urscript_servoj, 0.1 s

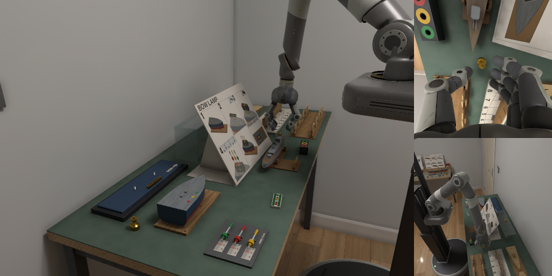R joints 10 44 -16 118 37 24 -86, 495 -177 874, 7 2 -100, 95 31 7, 39, tips 0 -35 175, 30 28 178, 0 28 178, -30 28 178. Torso joints 868. Base. Camera -94 1114 1334, 58 -74 -35, -79 -61 -2
servoj([0.1659, 0.7732, -0.2822, 2.0682, 0.6485, 0.4125, -1.4953])
rq_move(189)
set_thumb([0.000, -0.035, 0.175])
set_index([0.030, 0.028, 0.178])
set_middle([0.000, 0.028, 0.178])
set_ring([-0.030, 0.028, 0.178])
set_torso([0.868])
set_base([0.000, 0.000, 0.0000])

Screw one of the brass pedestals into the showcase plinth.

servoj([0.1792, 0.7936, -0.2640, 2.0607, 0.6623, 0.3931, -1.4991])
rq_move(206)
set_thumb([0.000, -0.025, 0.174])
set_index([0.030, 0.024, 0.177])
set_middle([0.000, 0.024, 0.177])
set_ring([-0.030, 0.024, 0.177])
